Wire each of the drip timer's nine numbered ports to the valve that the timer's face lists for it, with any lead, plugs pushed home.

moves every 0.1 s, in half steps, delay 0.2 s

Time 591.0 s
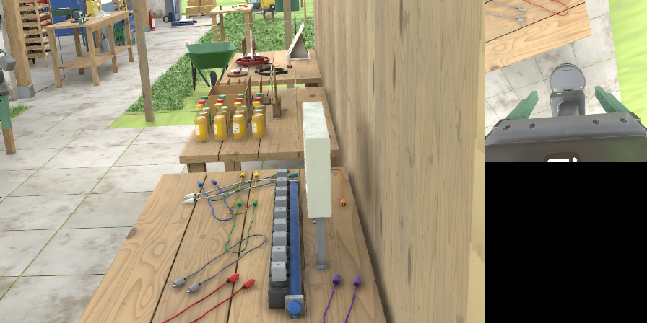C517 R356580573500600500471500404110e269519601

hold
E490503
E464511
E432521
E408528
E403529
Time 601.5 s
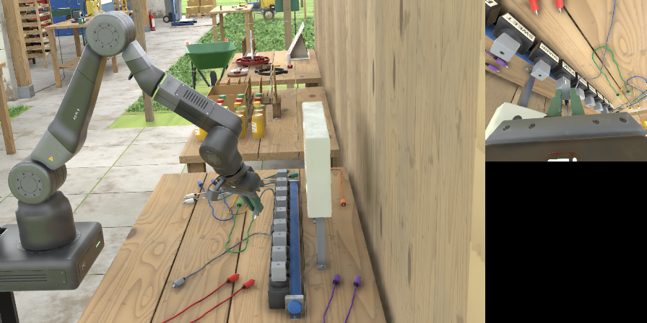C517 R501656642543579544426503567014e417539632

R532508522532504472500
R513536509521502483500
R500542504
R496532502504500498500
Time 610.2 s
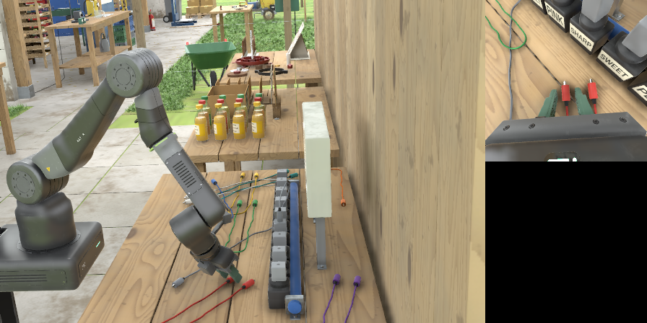C517 R477695615537582544576500435033e431558608

R498498500500500498467
hold
R498498500500500500500
hold
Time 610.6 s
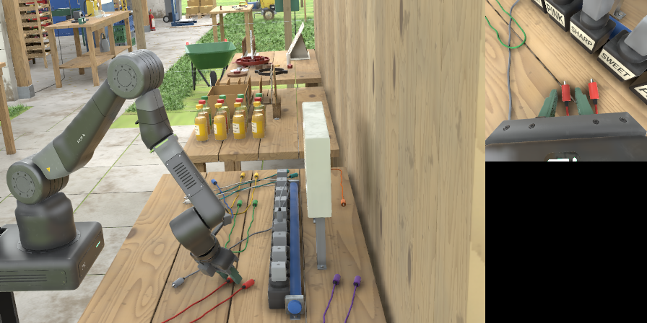C517 R477696615538582544576500435033e431558608

hold
hold
hold
hold
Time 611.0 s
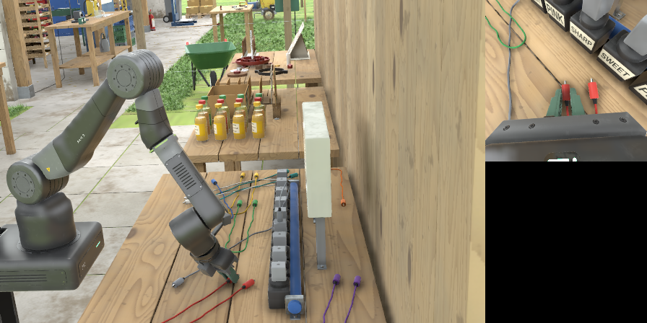C517 R477696615537582544576500435014e431558608

R498490502
R498478502
R498452502
R498428502500502500500
R500414502504508504500
R502416502509518507500
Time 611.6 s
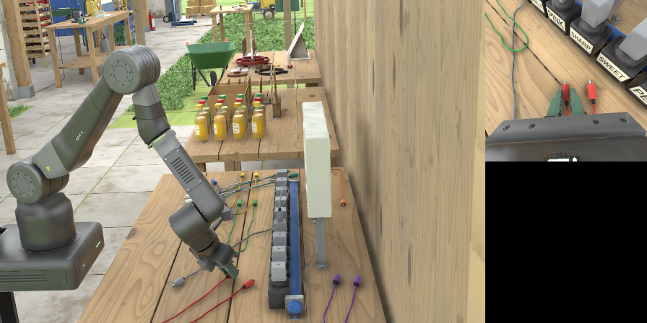C517 R477688615537582544576500435014e425551611

R508436505517534513500
R515458509525548518500
R523472510532556524500
R525478510534562526500
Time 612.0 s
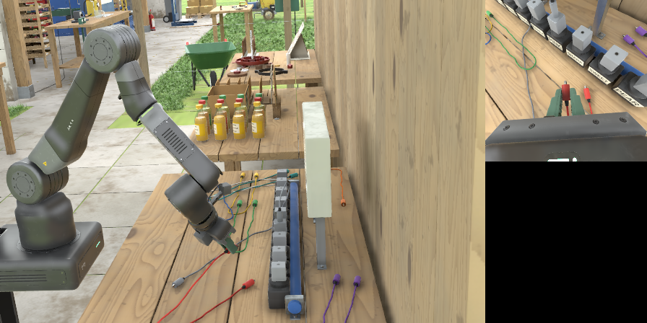C517 R478673616540581544561512422014e417542615

R527478512536564526500
R527478514538564525500
R527478514540562527500
R527480514540560527500
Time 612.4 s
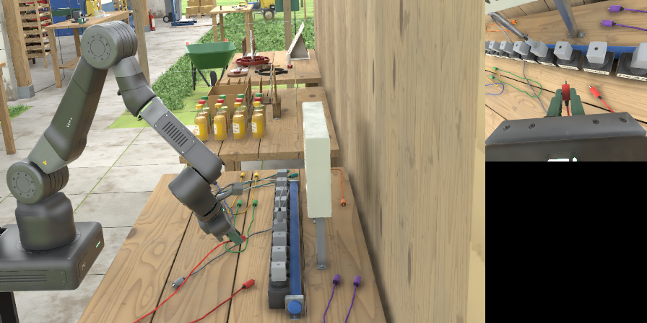C517 R484668618545577545516542411014e416541617

R527478512540560527500
R527478512542560527500
R527478512544560527500
R525480514544558527500
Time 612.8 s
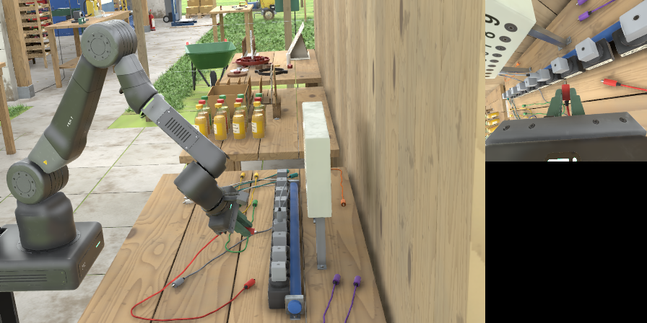C517 R490663621550574546467565432014e416541618

R525478514546556527500
R527478514546556527500
R527478512546554527500
R527478514548554527500
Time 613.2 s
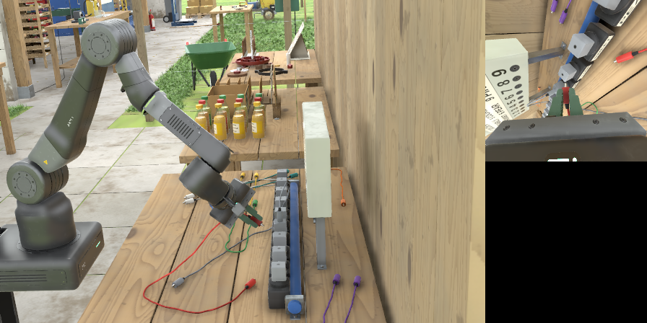C517 R497659623555569547432570478012e416541619

R525478512550554529500
R525478512550552529500
R525478512552550529500
R525480512552550529500
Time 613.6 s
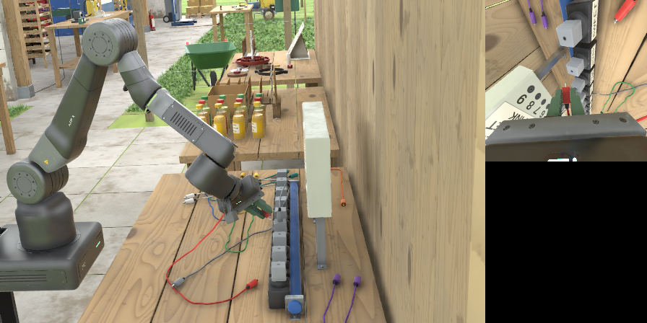C517 R503655626560564547420551532014e416540620

R521484511550546527500
R515492509546540523500
R506518506533530518500
R502542502521518511500
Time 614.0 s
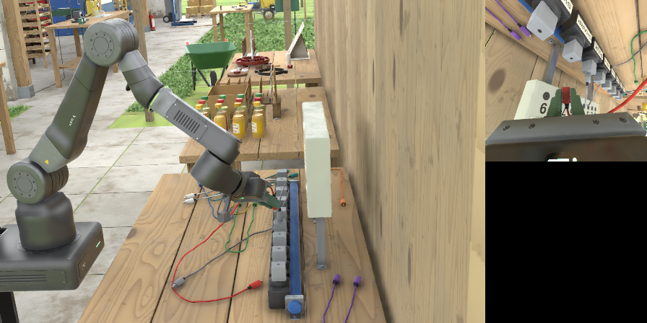C517 R508651629565559549432515572014e417541621

R500542500510508505500
R498530500
R496514500
R498504500
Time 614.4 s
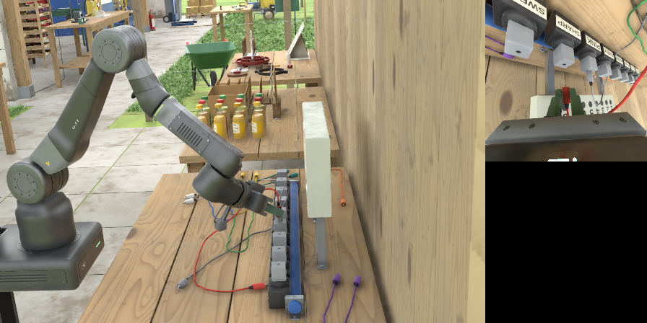C517 R509659629566557549441500580014e422546618

hold
hold
hold
hold
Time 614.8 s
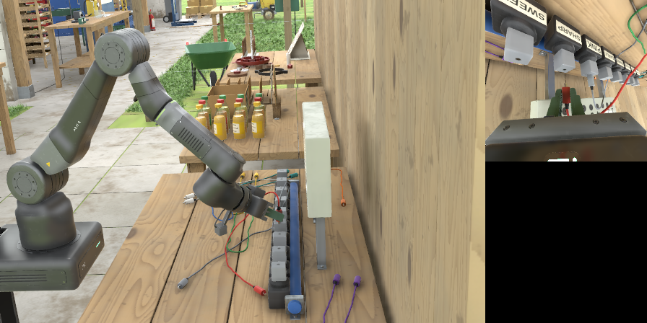C517 R509660629566557549441500580014e423546618

R498504502
R498510500500502498500
R496516500502502496500
R496522500502500496500
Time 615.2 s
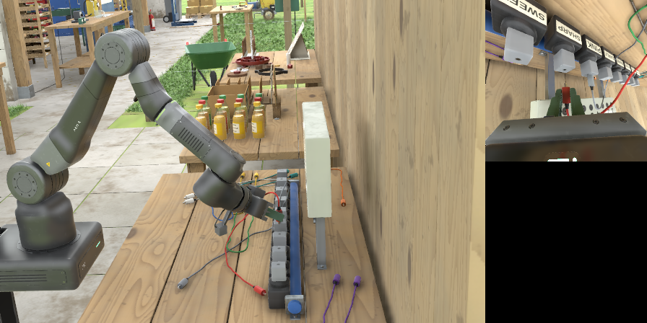C517 R509661629566557549441500580014e424547618

R498524500502500496500
R498520500
R498518502
R498518502
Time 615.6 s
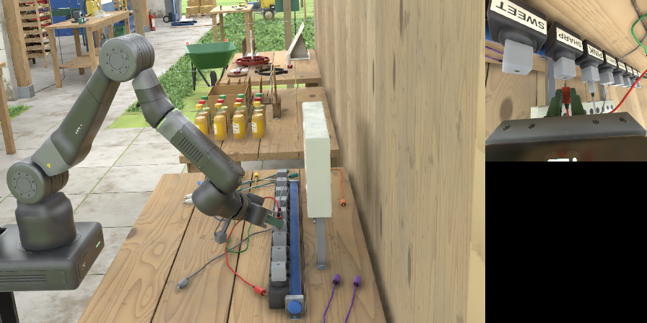C517 R509666629568554549441501581014e427551615

R498520502
R498524500
R498524500
R498522500
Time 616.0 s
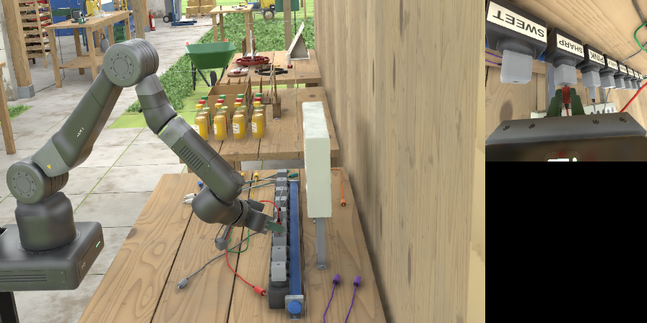C517 R509669629569553549441501581014e429553614

hold
hold
hold
hold
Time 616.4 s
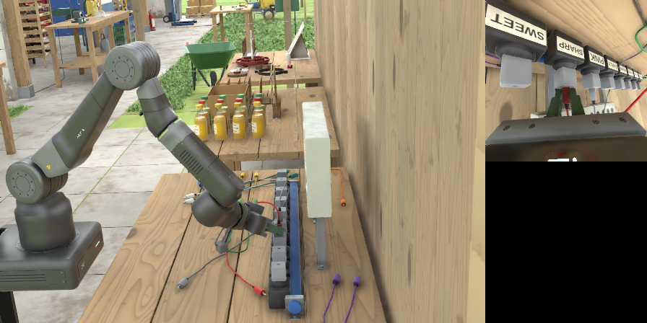C517 R509670629569552550441501581015e429554613

R498508500
R498498500
R498496500
hold
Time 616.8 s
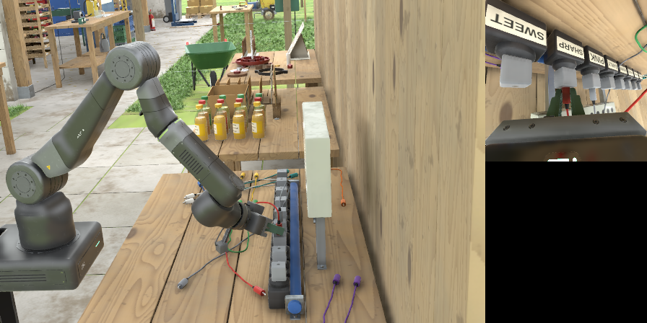C517 R509670629569553550441501581015e429553614

hold
R498496500500500500514
hold
hold
hold
